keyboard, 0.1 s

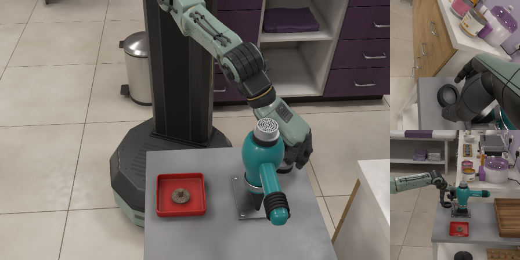R 216 711 670, 0 100 0, 82 0 -57, 44, tips 19 13 149, 20 100 150, 8 52 89, -13 49 79. Base. Camera 747, 0 68 73, 100 0 0

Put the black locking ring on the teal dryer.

> f4 x1 thumb 0 1 0
